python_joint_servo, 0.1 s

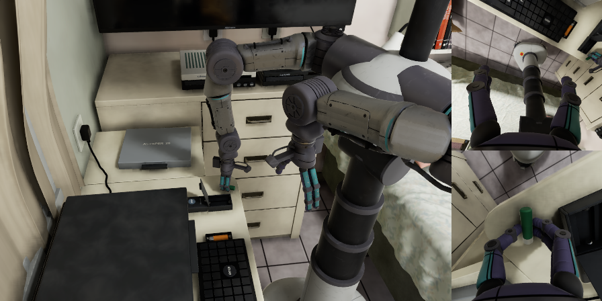R joints 92 23 -2 102 -7 10 -64, 227 -277 12, 0 0 -100, 66 75 0, 11, tips 0 -11 97, 8 12 97, -8 11 97. L joints 119 28 74 116 112 78 -8, 273 63 317, 0 0 -100, 0 -100 0, 83, tips 0 50 96, 8 -49 97, -8 -49 97. Torso joints 398. Camera 594 415 750, -37 -70 -61, -89 45 1
right.servo_j([1.603, 0.396, -0.034, 1.779, -0.123, 0.183, -1.121])
right.gripper.move(0.011)
right.move_thumb(0.000, -0.011, 0.097)
right.move_index(0.008, 0.012, 0.097)
right.move_middle(-0.008, 0.011, 0.097)
left.servo_j([2.069, 0.496, 1.292, 2.032, 1.956, 1.362, -0.138])
left.gripper.move(0.083)
left.move_thumb(0.000, 0.050, 0.096)
left.move_index(0.008, -0.049, 0.097)
left.move_middle(-0.008, -0.049, 0.097)
torso.move(0.398)

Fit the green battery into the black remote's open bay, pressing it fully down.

right.gripper.move(0.000)
right.move_thumb(0.000, -0.005, 0.094)
right.move_index(0.008, 0.007, 0.095)
right.move_middle(-0.008, 0.006, 0.095)
